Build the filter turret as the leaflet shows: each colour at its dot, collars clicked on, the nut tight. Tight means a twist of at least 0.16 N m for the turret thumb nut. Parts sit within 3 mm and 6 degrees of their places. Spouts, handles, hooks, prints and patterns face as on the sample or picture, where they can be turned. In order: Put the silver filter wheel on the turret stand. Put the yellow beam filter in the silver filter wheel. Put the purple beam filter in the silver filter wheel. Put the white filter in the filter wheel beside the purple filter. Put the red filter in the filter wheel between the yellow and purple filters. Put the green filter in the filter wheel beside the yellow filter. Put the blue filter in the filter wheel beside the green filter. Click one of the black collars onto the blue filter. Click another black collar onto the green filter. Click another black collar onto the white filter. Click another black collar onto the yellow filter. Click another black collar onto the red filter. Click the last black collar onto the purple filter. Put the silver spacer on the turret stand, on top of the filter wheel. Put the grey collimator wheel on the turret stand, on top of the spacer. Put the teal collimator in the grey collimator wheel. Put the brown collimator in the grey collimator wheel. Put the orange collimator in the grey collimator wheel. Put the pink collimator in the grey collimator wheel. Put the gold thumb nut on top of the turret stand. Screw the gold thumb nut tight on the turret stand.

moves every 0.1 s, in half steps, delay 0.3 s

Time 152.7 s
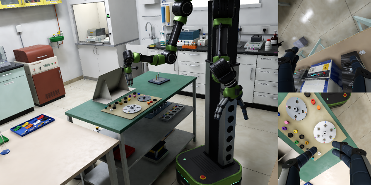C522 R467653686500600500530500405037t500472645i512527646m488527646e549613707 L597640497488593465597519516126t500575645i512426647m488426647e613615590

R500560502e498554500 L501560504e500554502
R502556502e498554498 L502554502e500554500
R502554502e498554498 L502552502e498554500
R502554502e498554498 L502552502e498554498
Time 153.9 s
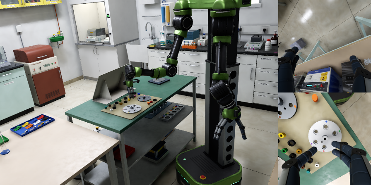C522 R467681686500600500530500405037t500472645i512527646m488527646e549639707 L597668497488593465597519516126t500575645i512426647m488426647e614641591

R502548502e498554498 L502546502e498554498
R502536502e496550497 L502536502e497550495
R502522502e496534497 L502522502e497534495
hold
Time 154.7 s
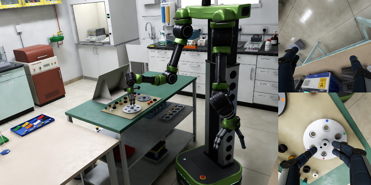C522 R467694686500600500530500405037t500472645i512527646m488527646e549655707 L597681497488593465597519516126t500575645i512426647m488426647e613656590

R498528502
R498536502
R498536502
R502536502
R502532502t500504500i500496500m500496500
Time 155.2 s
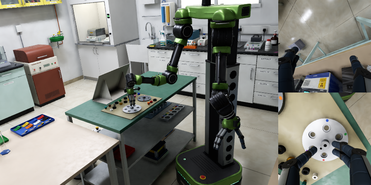C522 R467697686500600500530500405037t500472645i512527646m488527646e549655707 L597681497488593465597519516126t500575645i512426647m488426647e613656590

R502522502t500512500i500489500m500489500
Ri500489500m500489500
Rt500502500i500499500m500499500
Rt500507497i500494498m500495498
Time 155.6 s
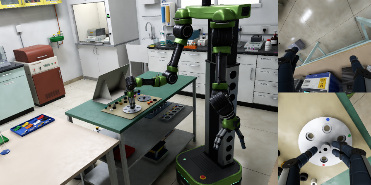C522 R467702686500600500530500405036t500473645i512526646m488526646e549655707 L597681497488593465597519516126t500575645i512426647m488426647e613656590

Rt500515493i500488495m500489495
Rt500520491i500484494m500485494
R502498502m500486495
hold
R502496502500476500500i500484494
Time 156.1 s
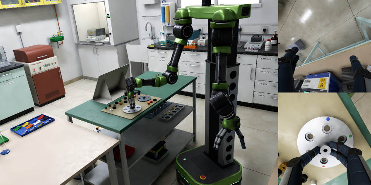C522 R466704686500600500530500405018t500482644i512518646m488517646e549655707 L597681497488593465597519516126t500575645i512426647m488426647e613656590

R502498502500434500500
R502498502500394500500
R502498502500372502500
R502496502502382502500t500509497i500492498m500494498
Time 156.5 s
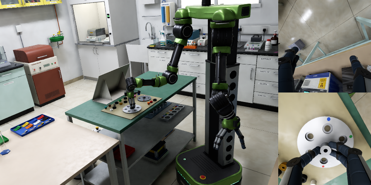C522 R466704686500600500530500405017t500483644i512518646m488517645e550655707 L597681497488593465597519516126t500575645i512426647m488426647e613656590

R499496504501414504500t500499500i500499500m500501500
R500496502501450504500t500498500i500501500m500503500 L500498502
R500498502500476502500t500497500i500501499m500504500
R500500502500514500500t500498500i500501499m500503500
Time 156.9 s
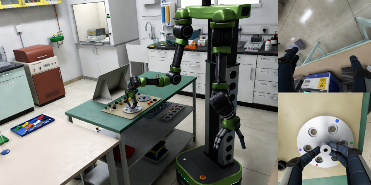C522 R467704686501600500582499442016t500483644i512518646m488515645e558659712 L597681497487593465597519516126t500575645i512426647m488426647e613656590

R502500502498564500500
R502500502498606500500m500502500
R500498502500628502500m500501500
R500498502502618500500t500502501i500502501m500497501
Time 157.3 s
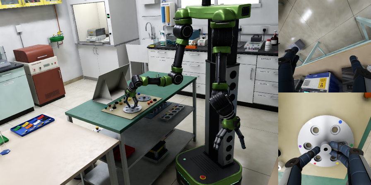C522 R466703686500600501591500459023t500480644i512521646m488519645e561659713 L597681497488593465597519516126t500575645i512426647m488426647e613656590

R500496502502584500500m500495501
R502498502502548500500t500501500i500499500m500499500
Rt500509497i500492498m500495498
R502498502500508500500t500516492i500486495m500490495
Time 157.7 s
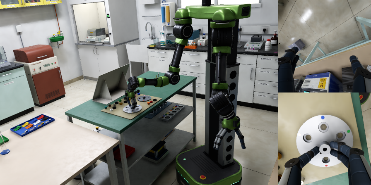C522 R466704686500600499550500413024t500480645i512522646m488520646e553657709 L597681497488593465597519516126t500575645i512426647m488426647e613656590

Rt500512495i500489497m500494497
Rt500512496i500487497m500495499
Ri500487496
Rt500512496i500486496
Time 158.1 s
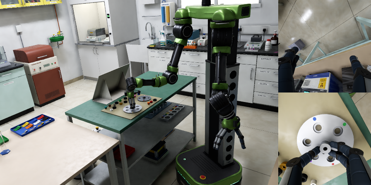C522 R467704686500600500530500405018t500483644i512521646m488514644e550655707 L597681497488593465597519516126t500575645i512426647m488426647e613656590

Rt500513495i500485495m500494498
R502498502500478500500t500514495i500484495
R502498502500440500500m500493498
R502498502500422500500t500507498i500492498m500497499
R502498502500432500500t500499500i500499500m500501500
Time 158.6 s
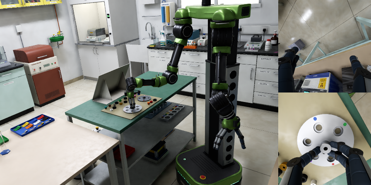C522 R466704686500600500530500405017t500483644i512521646m488513645e549655707 L597681497488593465597519516126t500575645i512426647m488426647e613656590

R504498503500456502500t500497500i500501500m500504500
Rt500496500i500502499m500505500
R501500504500514500500t500496500i500503499m500505500
R501500504500558500500i500502500m500504501
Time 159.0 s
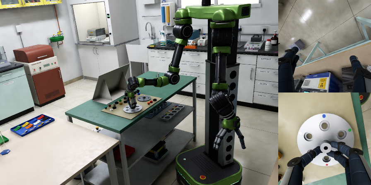C522 R466703686500600500560500420015t500484644i512522647m488511644e554657709 L597681497488593465597519516126t500575645i512426647m488426647e613656590

R500498502500578500500t500502501i500491500m500500502
R500498502502568500500t500502501i500489500m500500502
R500498502502542500500t500503501i500490500m500498501
Rt500499501i500502500m500497501
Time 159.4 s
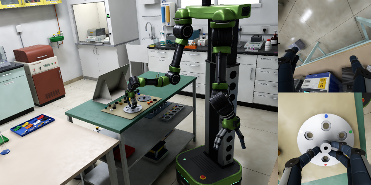C522 R467703686500600500563500422023t500480644i512524646m488516644e554657709 L597681497488593465597519516126t500575645i512426647m488426647e613656590

R500500502500508500500t500504498i500495498m500498499
Rt500512495i500488496m500493497
R502500502t500515494i500485495m500491496
Rt500508497i500490497m500497499
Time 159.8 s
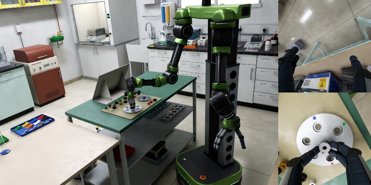C522 R466703686500600501531501405021t500480646i512521648m488516646e549655707 L597681497488593465597519516126t500575645i512426647m488426647e613656590

R504498503500494500500i500489497
R504498503500460500500t500509497i500487496
R502498502500426500500t500508498i500489497m500499500
R502498502500422500500t500502499i500496499
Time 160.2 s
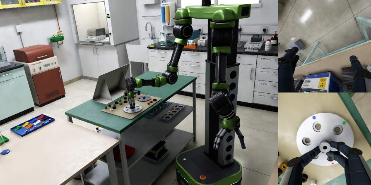C522 R466704686500600500530500405015t500483644i512521647m488510644e549655707 L597681497488593465597519516126t500575645i512426647m488426647e613656590

R501498504500442502500t500498500i500501500m500501500
Rt500497500i500502500m500503500
R499500504500494502500t500496500i500503499m500504500
R502500502500536500500t500496500i500503499m500505500
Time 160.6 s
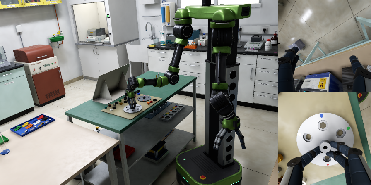C522 R467703686501600500557500418014t500484644i512521647m488509644e554657709 L597681497488593465597519516126t500575645i512426647m488426647e613656590

R502500502500572500500t500502501i500498499m500502503
R502498502500576500500t500502501i500499500
R500498502500556500500t500503501
R500498502500530500500t500504500i500501500
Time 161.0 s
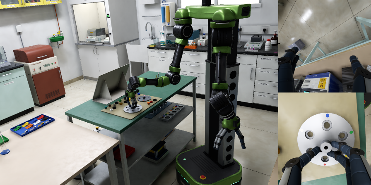C522 R466704686500600500563500422022t500480644i512525647m488513644e555658710 L597681497488593465597519516126t500575645i512426647m488426647e613656590

Rt500502499i500498499m500498499
Rt500508497i500492498m500493497
Rt500515493i500487496m500488495
Rt500516493i500487496m500488495
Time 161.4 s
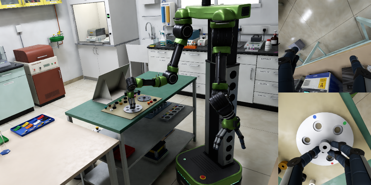C522 R466703686500600500532500405019t500482646i512524647m488514647e550655707 L597681497488593465597519516126t500575645i512426647m488426647e613656590

Rt500508497i500491498m500497499
Rt500505498i500491498m500502501
Rt500504499i500493499m500503502
Rt500502500i500497500m500499500
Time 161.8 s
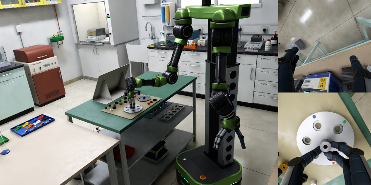C522 R466704686500600500530500405009t500486644i512522646m488503643e549655707 L597681497488593465597519516126t500575645i512426647m488426647e613656590

R502498502t500500499i500501500m500498499
Rt500499499i500502499m500500498
Rt500497499i500503499m500503499
Rt500496500i500504500m500505500
Rt500490501i500508500m500518503
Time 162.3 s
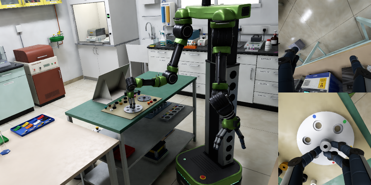C522 R466703686500600500530500405011t500485644i512524647m488503643e549655707 L597681497488593465597519516126t500575645i512426647m488426647e613656590

Rt500490502i500505501m500519504
Ri500501500m500516503
Ri500497500m500509502
Rt500498500
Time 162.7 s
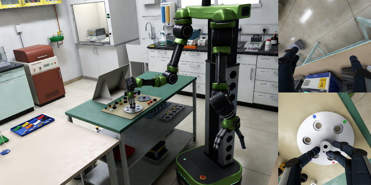C522 R466703686500600500530500405027t500478644i512529646m488514644e549655707 L597681497488593465597519516126t500575645i512426647m488426647e613656590

R509498504500502500500
R517498505500504500500
R517500505m500501500
R511500504
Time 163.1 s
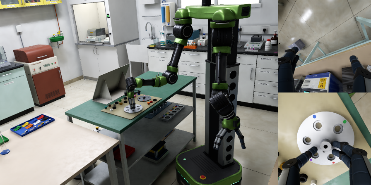C522 R466703686500600500530500405037t500472645i512528646m488526646e549655707 L597681497488593465597519516126t500575645i512426647m488426647e613656590

hold
hold
Rt500504500i500496500m500496500
Rt500512500i500488500m500488500
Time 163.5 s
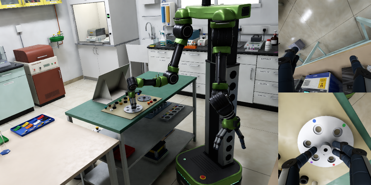C522 R469703687500600500529500404038t500472645i512528646m488527646e551656708 L597681497487593465597519516126t500575645i512426647m488426647e613656590

R502498502i500488500
Rt500505500i500496500m500496500
Rt500503498i500497498m500497498
Rt500510495i500493496m500492496
Rt500516493i500487495m500486495
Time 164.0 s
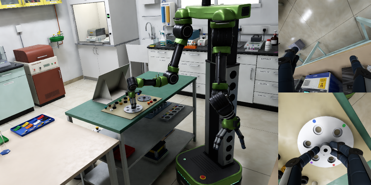C522 R469703687500600500529500404021t500481645i512519647m488519647e551656708 L597681497488593465597519516126t500575645i512426647m488426647e613656590

hold
Rt500515494i500488496m500486495
Rt500513495i500490497m500489496
Rt500511496i500491498m500490497
hold
Ri500491497
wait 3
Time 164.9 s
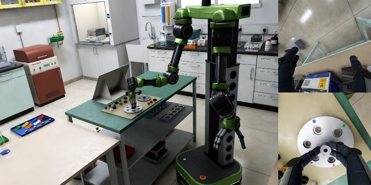C522 R469704687500600500528500404017t500483644i512517646m488517646e551656708 L597681497488593465597519516126t500575645i512426647m488426647e613656590

hold
R500496502
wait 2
R502496502500464500500
R502496502500432500500t500509497i500493498m500492498
R502496502500428500500t500503499i500498499m500497499
R502496502500446502500t500499500i500501500m500501500
R502496502500470502500t500498500i500502500m500502500
Rt500497500i500503500m500503500
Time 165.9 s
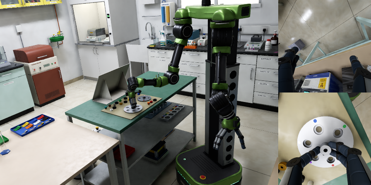C522 R469704687500600500537500407017t500483644i512517646m488517646e553657709 L597681497488593465597519516126t500575645i512426647m488426647e613656590

Rt500497500i500503500m500503500
hold
Rt500498500i500502500m500502500
R502500502500506500500t500498500m500502500
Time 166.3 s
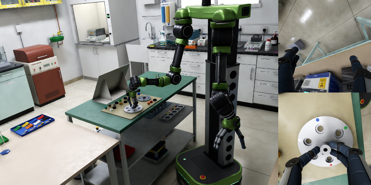C522 R469703687500600500563500422023t500480645i512520646m488520647e557658711 L597681497488593465597519516126t500575645i512426647m488426647e613656590

R502500502500538500500t500498501i500501500
R502500502500568500500t500503501i500496500m500496500
R500498502500570500500t500509501i500490500m500492500
R500498502500552500500t500502500i500498500m500498500
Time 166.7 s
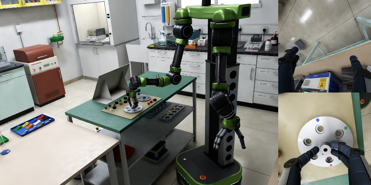C522 R469703687500600500562500421029t500477645i512523646m488523647e557658711 L597681497488593465597519516126t500575645i512426647m488426647e613656590

R500498502500528500500t500508497i500494498m500493498
Rt500514493i500488495m500489495
Rt500516493i500486495m500488495
Rt500511495i500489496m500492497
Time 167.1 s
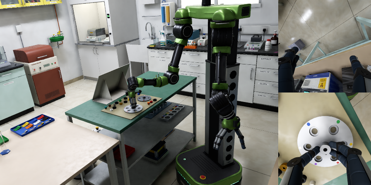C522 R469703687500600500531500405021t500481646i512520647m488519647e552656708 L597681497488593465597519516126t500575645i512426647m488426647e613656590

Rt500513495i500487496m500491497
Rt500515494i500486495m500489496
R502488502t500517492i500484494m500488495
R502472502t500518492i500483494m500486495
R510460522t500515494i500485495m500488496
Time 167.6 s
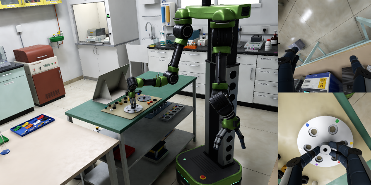C522 R469703687500600500528500404017t500483644i512518646m488516645e551656708 L597681497488593465597519516126t500575645i512426647m488426647e613656590

R525452555500498500500t500511496i500487496m500491497
R539454590t500513495i500486495m500490497
R548462616500498500500t500515494i500484494m500488496
R554470628t500517493i500482493m500486495
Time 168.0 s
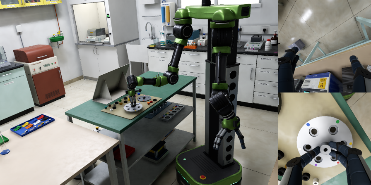C522 R469699688500600500528500404017t500483644i512519646m488516646e551656708 L597681497488593465597519516126t500575645i512426647m488426647e613656590

R556476630
R556478630502502500500
R554478630502504500500i500483493
R554480630502506500500
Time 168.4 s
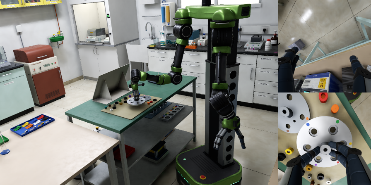C522 R477694707500600500529500404017t500483644i512518646m488516646e560659715 L597681497487593465597519516126t500575645i512426647m488426647e613656590

R554480630500508500500
R556480630500510498500
R556478630502510498500
R556478630502510500500
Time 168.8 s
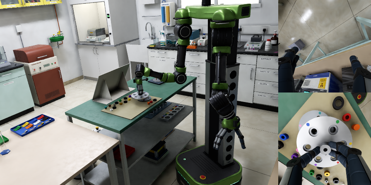C522 R485691728500600500527500404016t500483644i512518646m488515646e571662721 L597681497488593465597519516126t500575645i512426647m488426647e613656590

R556478630502512500500
R556480630502512500500
R556480630502512500500
R554480630502512500500
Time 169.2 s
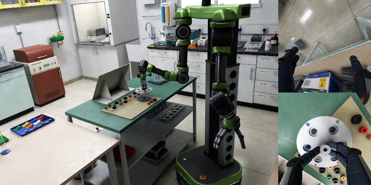C522 R493688747500600500522500403016t500483644i512518646m488515646e578662723 L597681497488593465597519516126t500575645i512426647m488426647e613656590

R556480630502510500500
R554478630500510500500
R553478632500508500500
R555478632502506498500
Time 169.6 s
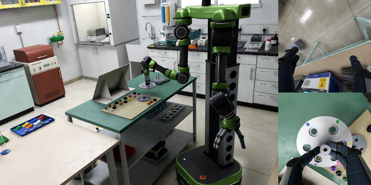C522 R503685771500600500515500401016t500483644i512518646m488515646e580662723 L597681497488593465597519516126t500575645i512426647m488426647e613656590

R556480630502506498500
R556478630
R556478630
R556478630502500500500
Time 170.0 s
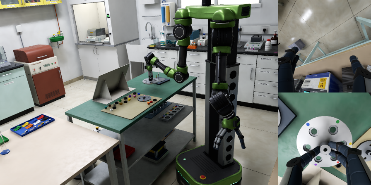C522 R512682793500600499511499401016t500483644i512518646m488515646e576662726 L597681497488593465597519516126t500575645i512426647m488426647e613656590

R556478630502498500500
R556478630502496500500
R556478630502494500500
R554480628502492500500
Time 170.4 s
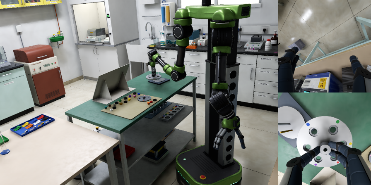C522 R521679814500600500509500400016t500483644i512518646m488515646e571661734 L597681497488593465597519516126t500575645i512426647m488426647e613656590

R554482626502490500500
R547490608
R536500580502494500500i500482492
R524506547
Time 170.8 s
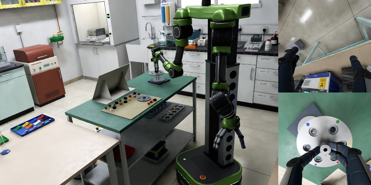C522 R529677836500600500513500401016t500483644i512518646m488515646e567658747 L597681497488593465597519516126t500575645i512426647m488426647e613656590

hold
R507498507
hold
hold
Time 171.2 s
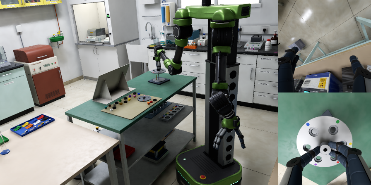C522 R535677849500600500516500401016t500483644i512518646m488515646e567654757 L597681497488593465597519516126t500575645i512426647m488426647e613656590

hold
hold
R502496498
R503496496
hold
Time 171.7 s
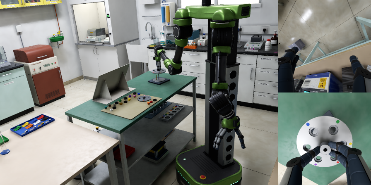C522 R535678849500600500516500401016t500483644i512518646m488515646e567654757 L597681497488593465597519516126t500575645i512426647m488426647e613656590

R503496496t500516494
hold
hold
hold
R500496498498498500500
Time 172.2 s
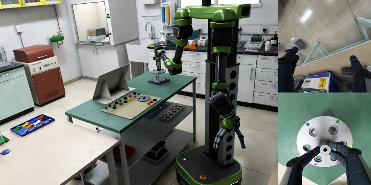C522 R535678849500600501516500401016t500483644i512518646m488515646e567654757 L597681497488593465597519516126t500575645i512426647m488426647e613656590

R500498498496494499500
R498500500496492499500
R498502500496492501500
hold
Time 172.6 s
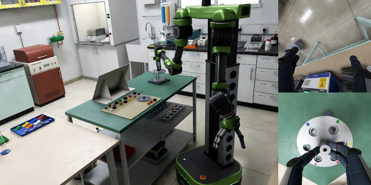C522 R535678849500600500517500401017t500482645i512517646m488515646e567654757 L597681497488593465597519516126t500575645i512426647m488426647e613656590

hold
hold
hold
R502496498502500500500
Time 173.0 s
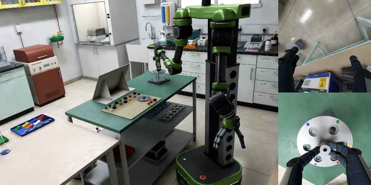C522 R534679849500600498521498402017t500482645i512517646m488515646e567654758 L597681497488593465597519516126t500575645i512426647m488426647e613656590

R500498498
R500504498
R502510498
R502522498
R502530498
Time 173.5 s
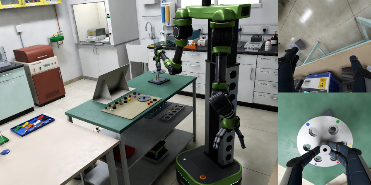C522 R534679849500600498521498402017t500482645i512517646m488515646e567654758 L597681497488593465597519516126t500575645i512426647m488426647e613656590

R502534500
R502536500
R502536500
R504538499
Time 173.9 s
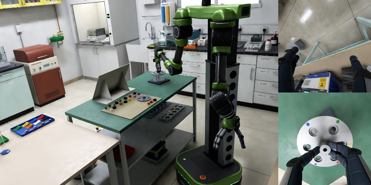C522 R534683849500600498521498402017t500482645i512517646m488515646e568655756 L597681497488593465597519516126t500575645i512426647m488426647e613656590

R504538499
R502538498
R502536500
R502536500
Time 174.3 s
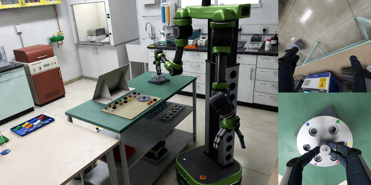C522 R534690849500600498521498402017t500482645i512517646m488515646e568655755 L597681497488593465597519516126t500575645i512426647m488426647e613656590

R502530500
R502526498t500513496i500487495m500490496
Rt500504499i500495499m500497499
R502504498t500499500i500501500m500501500
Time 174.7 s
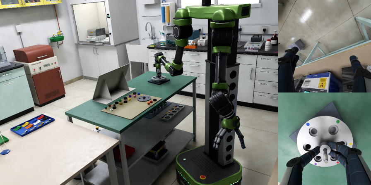C522 R534697849500600498521498402017t500482645i512517646m488515646e569656753 L597681497488593465597519516126t500575645i512426647m488426647e613656590

Rt500498500i500502500m500502500
Rt500497500i500503500m500503500
Rm500503500
hold
Rt500499500m500503500
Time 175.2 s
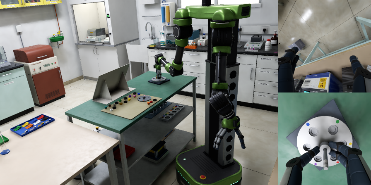C522 R534699849500600499521499402022t500479645i512520646m488517646e569656753 L597681497488593465597519516126t500575645i512426647m488426647e613656590

Rt500499500i500501500m500503500
Rt500498500m500503500
R502496500i500501500
R502480500i500501500
R502458500
R502422500500504500500
R502392498500508500500t500503500i500498500m500498500
